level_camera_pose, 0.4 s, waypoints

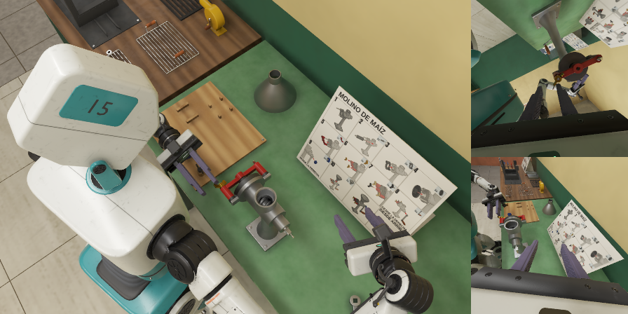R 185 940 343, -16 64 75, 98 0 21, 60. L -172 1082 502, 61 1 -79, 76 -30 58, 36. Base. Camera 2096, -8 88 48, 100 9 0
R546735336484564575598500521060 L457771376561501421576470558036 B500500500

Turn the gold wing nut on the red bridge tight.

L456777375560501420580491560036
